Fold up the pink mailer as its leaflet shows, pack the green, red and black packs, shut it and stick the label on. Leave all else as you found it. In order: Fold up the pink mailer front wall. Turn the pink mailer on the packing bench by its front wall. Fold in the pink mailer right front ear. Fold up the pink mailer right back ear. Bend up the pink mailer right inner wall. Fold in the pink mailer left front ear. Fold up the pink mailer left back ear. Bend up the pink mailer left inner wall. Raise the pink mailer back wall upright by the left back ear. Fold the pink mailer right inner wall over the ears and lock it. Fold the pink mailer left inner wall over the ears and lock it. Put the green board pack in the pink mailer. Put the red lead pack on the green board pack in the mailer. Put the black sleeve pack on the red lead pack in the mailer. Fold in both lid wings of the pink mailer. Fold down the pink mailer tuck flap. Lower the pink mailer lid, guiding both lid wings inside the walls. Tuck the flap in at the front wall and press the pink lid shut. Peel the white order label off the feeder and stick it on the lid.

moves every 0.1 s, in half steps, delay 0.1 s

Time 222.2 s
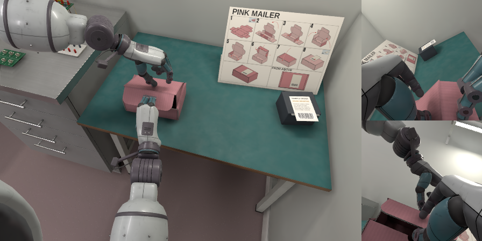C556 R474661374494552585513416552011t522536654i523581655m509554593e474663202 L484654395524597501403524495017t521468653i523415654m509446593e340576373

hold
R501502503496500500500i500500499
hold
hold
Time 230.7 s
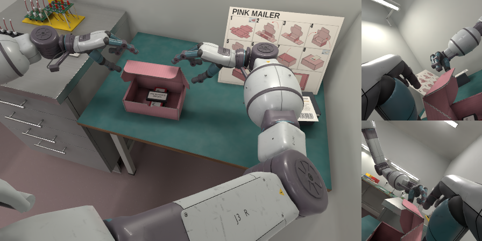C556 R507642396427567512434426511056t521506653i521610654m509554593e551610284 L453643409570571507429570493055t521494653i521390654m509446593e306617342

hold
L500500500
R498500499
hold
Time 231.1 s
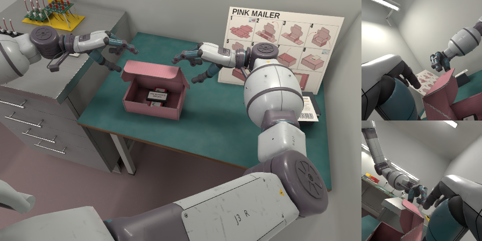C556 R506642396427567512434426511056t521506653i521610654m509554593e552610283 L453643409570571507429570493055t521494653i521390654m509446593e306617342

hold
hold
R490502494 L513502487
R479506488 L523506477500502500500
R478506487 L522504478
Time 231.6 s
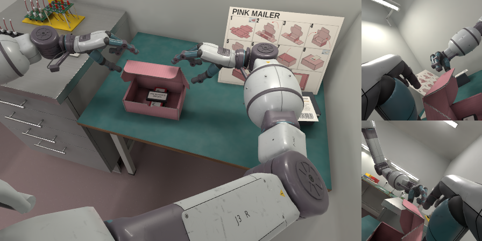C556 R505642395427567512434426511056t521506653i521610654m509554593e552611282 L455643407570571507429570493055t521494653i521390654m509446593e307617342

R482502491 L515500490
R481500496 L511498497
R479502497 L512500500
R478502498 L512498500
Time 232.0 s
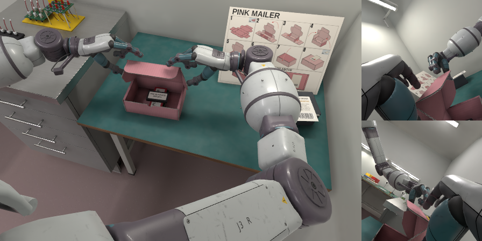C556 R501643393427567512434426511056t521505653i521610654m509554593e552612280 L458643405570571507429570494057t521495653i521390654m509446593e308618342

R479502499t500501500 L513498498
R479502499 L513498498t501498500
R480500502 L513500498
R480500502 L511500497
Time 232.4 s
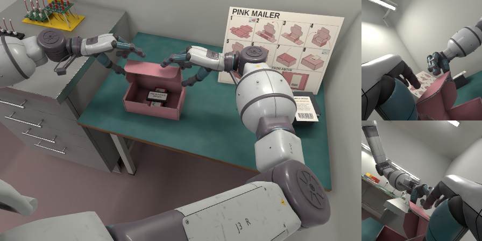C556 R497643393427567512434426511056t521505653i521610654m509554593e552613279 L460643405570571507429570494057t521496653i521390654m509446593e310618343

R482500503t500502500 L511500497
Lt501497501
Lt501496501
R500500500
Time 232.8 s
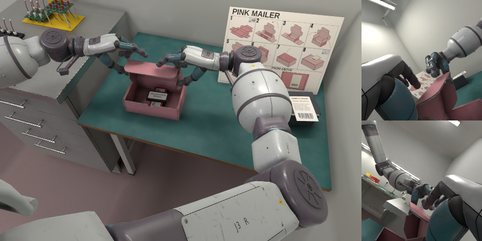C556 R494643394427567512434426511057t521505653i521610654m509554593e551613280 L462643405570571507429570494057t521496653i521390654m509446593e311618344

Rt500503500
hold
R498502499
R497508493 L500508493t501496500
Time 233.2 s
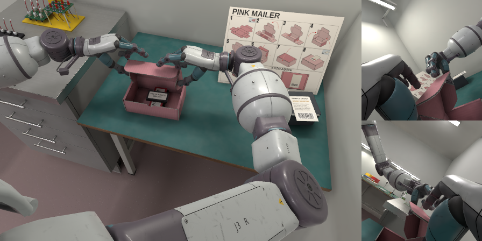C556 R494643394427567512434426511056t521505653i521610654m509554593e551613280 L462643405570571507429570494056t521495654i521390654m509446593e311618344

R497516486 L497514486e492502493
R496522484 L497520482e491506492
R497520486 L498518485e495510490
R496522488t501502501 L499522486t501498500
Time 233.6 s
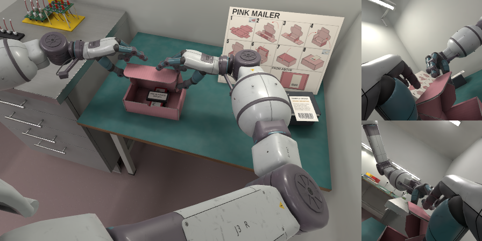C556 R493646391427567512434426511055t521506653i521610654m509554593e552615277 L461646402570571507429570494054t521493653i521390654m509446593e309619342

R497522489 L499518490t501499500
R497528489m499500500 L498524487
R496526491 L499524490
R498514496 L500514496
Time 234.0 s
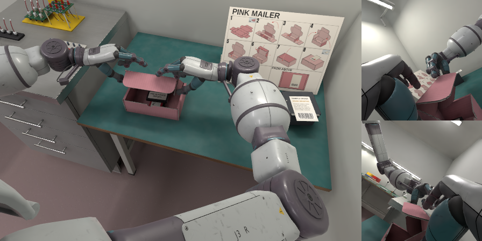C556 R493651388427567512434426511055t522507654i521610654m508554593e551616275 L461651399570571507429570494054t522493653i521390654m509446593e309622339

R498504499500500500500 L501504498t500499500
Lt500500499
Rt500500499
hold
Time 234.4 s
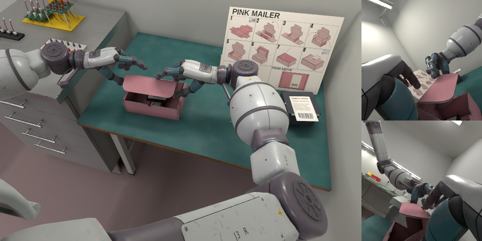C556 R493652388427567512434426511054t522507654i521610654m508554593e551616275 L461651399570571507429570494055t522494653i521390654m509446593e309622339

Lt500499500
Lt500499501
Rt499500500
R502500501t500502500i500497500 L496500502t500497501i500503500
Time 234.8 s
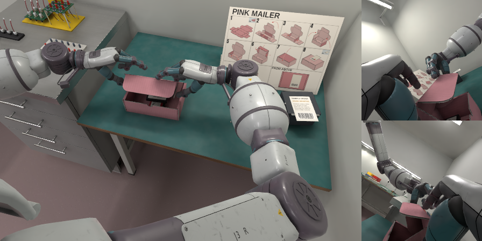C556 R492652388427567512434426511055t522506653i521610654m508554593e551616275 L461651399570571507429570494056t522495653i521390654m509446593e309622339

R505498499i500493500 L486496508499500502500t500498500i500506500
R510498499i500494500 L475490518500500504500t500499500i500509500
R511496497i500494500 L476484532499500509500i500510500
R511498497i500494500 L487482541498500515500i500511500
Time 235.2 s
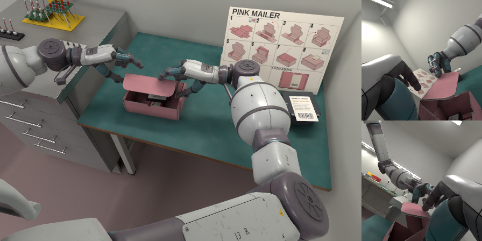C556 R494652388427567512434426511051t522507653i521603654m508554593e552616275 L457650402567574506427568493050t522493653i521399655m509446593e307618341

R513496498t500506500i500496500 L513474548498500522500i501511500e519428565
R514498499t500509501i500496500m501500498 L541472548496502530500i501511500e545424576
R515498498t500509500i501495500m501500497 L570482528496502535500t500498500i500501500e568426578
R514498497t500508500i501493500m500500497 L584494508496500535500t500488500i501506499m500500498e578420577
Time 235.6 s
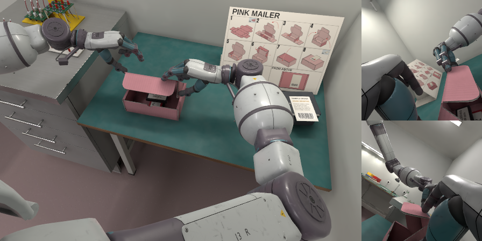C556 R497651387427567512434426511042t521514653i522599654m509554591e552615274 L463646411552585504415552493044t522493653i522411655m509446593e315604355

R511496497m500500498 L590500491498500531500t500497500i500501500m499500500e582416570
R513496494500504500500t500505500i500494500m500500498 L586502484499500529500t499496500i500504500e587422561
R514496492500506500500t500499500i499503500m500500503 L557506487499500521500t500497500i500502501m500500501
R510498492i499505500m500500504 L523504493t500492500i500503500
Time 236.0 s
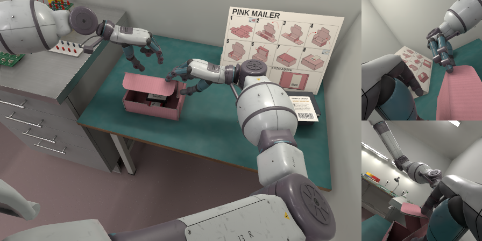C556 R500650386427567514434426512034t521520653i522594655m509554589e554614272 L479647409534594502406534492036t521486653i522413655m508446593e332590367

Rt500498500i499506500 L498500499501498503500t500490500
Ri500502500 Lt500489500
Lt500489500i500501500
Ri500499500 Lt500494499i501506499m500500499
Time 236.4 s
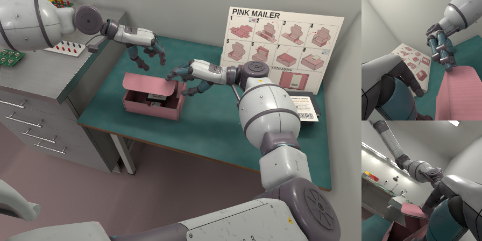C556 R499650386427567514434426512039t521518653i521599655m509554593e554614271 L478647409533594503406533491023t521474653i523415655m509446593e332589367

Lt501485497i503518496m500500497
Lt500499500i500499500m500499500
L500500500i499496501m500500501
Lt499503501i498490502
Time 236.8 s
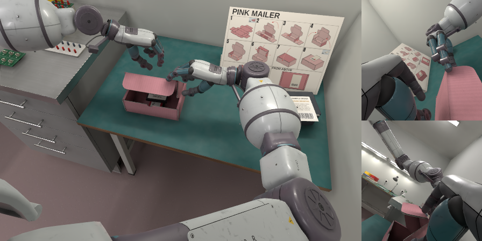C556 R500650386427567514434426512038t522518653i521599655m509554593e554614271 L479647409533594503406533492015t522468653i523420654m509446592e332589367

R510496492500504500500 L511502497500500504500t500500501i499496501
R528488477499514502500 L535504493498500511500
R534484462500524504500 L548510487499500513500
R521488454499532506500 L540520484
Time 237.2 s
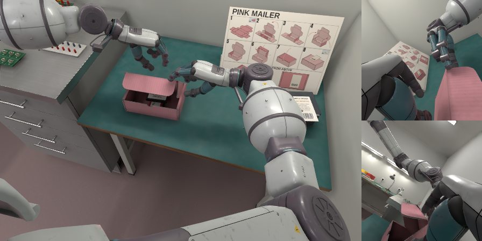C556 R504648382428566520436425519038t521518653i521599655m509554593e558612262 L484648408528596502404528491016t521468654i523416655m509446593e339587370

R500496453499536506500 L525526485500498507500
R481498458500538504500 L513528489
R473500460501538505500 L504520493501500503500
R473504460500538507500 L493514496
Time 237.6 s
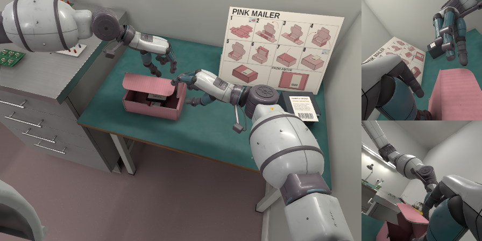C556 R502647374434564538446423535038t521518653i521599655m509554593e563610240 L487653406524597503403524491016t521467653i523416655m509446593e343588370

R473506460500538507500 L492506498t500501500
R473506460500538507500 Lt500503500
R469506463501536505500
R467506469500536504500 Lt501504500
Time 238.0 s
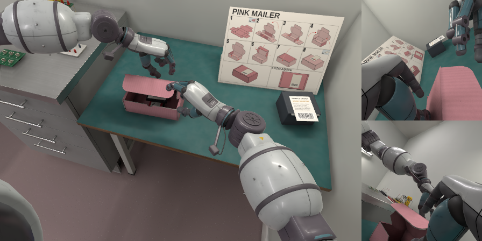C556 R496648367444562555461422548038t521518653i521599655m509554593e562611221 L486654405524597503403524491014t520466653i523416655m509446593e342588370

R463506476499538506500
R460508481500538507500 Lt502504501
R458510484501538505500 Lt502504501
R456512492500538504500
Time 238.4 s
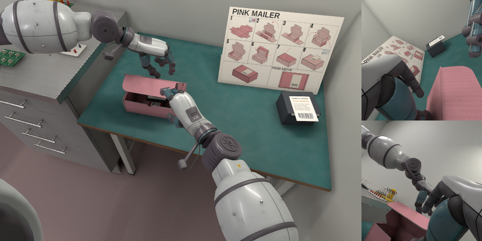C556 R489649363458560568478421557038t521518653i521599655m509554593e551622206 L486654405524597503403524491016t521467653i523416655m509446593e342588370

R452512499500538504500 Lt501504501
R450512505500538504500
R448514509500538504500 Lt502504501
R446514512500536504500
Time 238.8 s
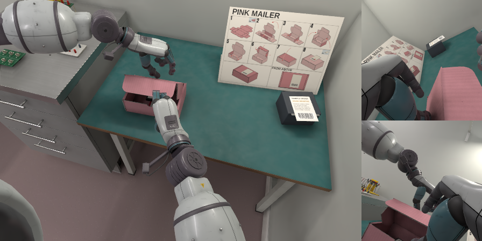C556 R481651364476560576498421561038t521518653i521599655m509554593e528641199 L486654405524597503403524491017t521469653i523416655m509446593e342588370

R450516517500532504500
R460514527500526504500e370570511
R476512528501518503500e412546519 Lt501502500
R490506517 Le499494502
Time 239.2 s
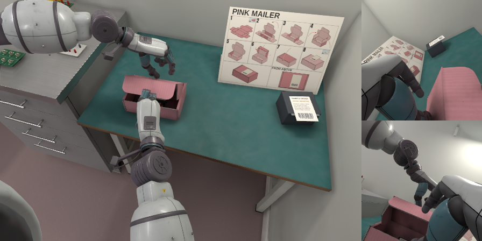C556 R473654369489560580512421561038t521518653i521599655m509554593e502655200 L486654405524597503403524491018t521469653i523416655m509446593e342588370

R498502503500502500500
hold
Lt500499500
hold
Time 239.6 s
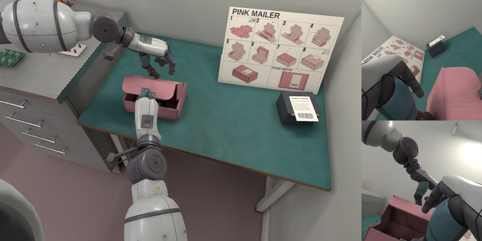C556 R473654369490560580513421560038t521518653i521599655m509554593e501656200 L486654405524597503403524491019t521470653i523416655m509446593e342587370

R499502502 Lt500498500
R501512505
R503522511500502500500 L498502499
R503528511
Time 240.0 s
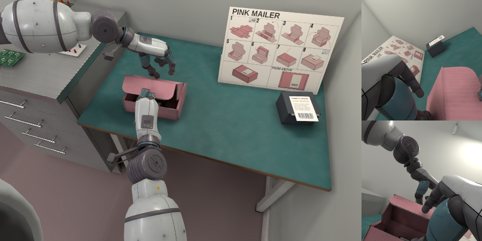C556 R474657370490560580513421560038t521518653i521599655m509554593e499657201 L486654405524597503403524491017t521468653i523416655m509446593e342587370

R501528510
R503526511 L499502497
R503526514497500501500
R504522516i501498500 L501502498
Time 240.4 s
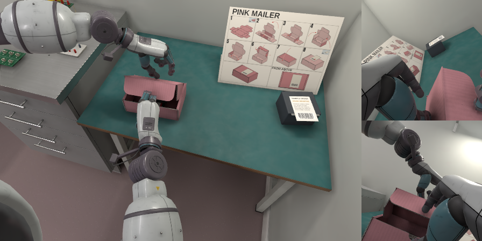C556 R474662372491560580513422561039t521518653i521599655m509554593e495658202 L486654405524597503403524491016t521468653i523416655m509446593e342588370

R506520517497500501500 L501502498
R506516517497500501500i500498500 L499502497
R504514516495500501500 L498502499
R502510515495500501500 L498502499
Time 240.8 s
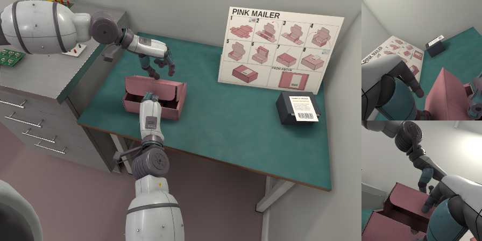C556 R475666376490561578513423562038t521518653i522598655m509554593e496659206 L486655404524597503403524491016t521468653i523416655m509446593e342588370

R502506515495500501500 L501504498
R503506514493500500500
R503504511 L501504498t501501500
R503504507497500501500i500501500
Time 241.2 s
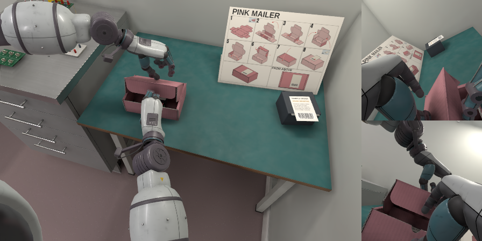C556 R475667378490564576514425565037t521518653i522596655m509554593e501658209 L486655404524597503403524491016t521468653i523416655m509446593e342588370

R501502503497500501500i500502500
hold
Ri500503500 L500500500t501502501
hold
